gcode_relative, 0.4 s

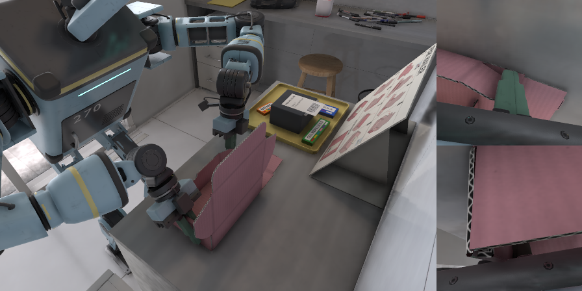R 585 -125 781, 61 -2 -79, 1 100 -2, 9. L 494 135 792, 7 -18 -98, 1 98 -18, 0. Base. Camera 851 -364 1372, -47 58 -67, 80 60 -4

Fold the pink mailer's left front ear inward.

T1 G91 G1 X0.0 Y0.0 Z0.0 A0.0 B0.0 C0.0 S0.0
T2 G91 G1 X38.1 Y-32.3 Z3.3 A0.6 B-0.3 C-0.1 S0.0
